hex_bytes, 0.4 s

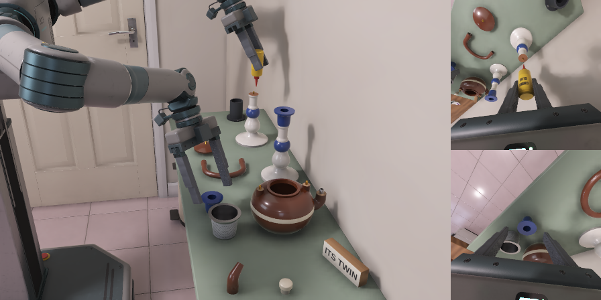R -28 587 912, 31 91 -28, 66 1 75, 94. L 106 393 1293, 45 87 -22, 45 0 89, 33. Base. Camera 649, 0 47 89, 100 -1 0

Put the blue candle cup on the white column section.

84981085D7EA7F980B43684B80A88F800800800C76800800800
